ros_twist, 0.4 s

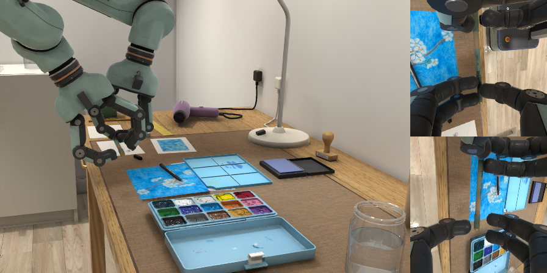R 672 170 93, 53 0 -85, 85 -1 53, 23, tips 0 -24 158, 15 22 160, -15 23 160. L 671 281 92, -31 0 -95, -95 0 31, 0, tips 0 13 159, 15 -10 160, -15 -10 160. Camera 532 -759 381, 31 91 -26, 95 -31 2

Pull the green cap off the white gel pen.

right_twist: {linear: {x: -0.001, y: 0.012, z: -0.001}, angular: {x: -0.01, y: 0.00, z: 0.01}}
right_gripper: {position: 0.017}
right_thumb: {thumb_x: 0.000, thumb_y: -0.010, thumb_z: 0.009}
right_index: {index_x: 0.000, index_y: 0.006, index_z: 0.007}
right_middle: {middle_x: 0.000, middle_y: 0.005, middle_z: 0.007}
left_twist: {linear: {x: 0.000, y: 0.000, z: 0.000}, angular: {x: 0.00, y: 0.00, z: 0.00}}
left_gripper: {position: 0.001}
left_thumb: {thumb_x: 0.000, thumb_y: 0.000, thumb_z: 0.000}
left_index: {index_x: 0.000, index_y: 0.002, index_z: -0.002}
left_middle: {middle_x: 0.000, middle_y: 0.000, middle_z: 0.000}
